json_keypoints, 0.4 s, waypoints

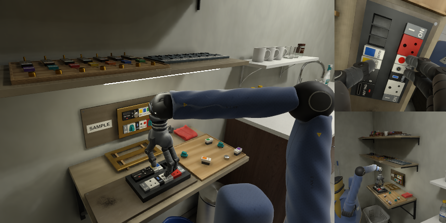R 468 128 75, -4 -4 -100, -76 -64 6, 59, tips 0 -41 176, 15 40 178, -15 40 178. Base. Camera -209 233 602, 91 -17 -38, -17 -98 2
{"arm": {"points": [472.8, 133.0, 195.0, 498.0, 153.8, 73.0, 437.9, 103.1, 77.3], "thumb": [0.0, -41.4, 176.1], "index": [15.2, 39.7, 177.9], "middle": [-15.2, 40.0, 178.2]}, "base": [0.0, 0.0, 0.000]}

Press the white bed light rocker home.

{"arm": {"points": [472.2, 132.2, 172.4, 494.7, 151.3, 49.8, 435.6, 101.2, 55.8], "index": [15.2, 40.0, 177.8], "middle": [-15.2, 39.9, 178.3]}, "base": [-0.1, 0.1, 0.000]}
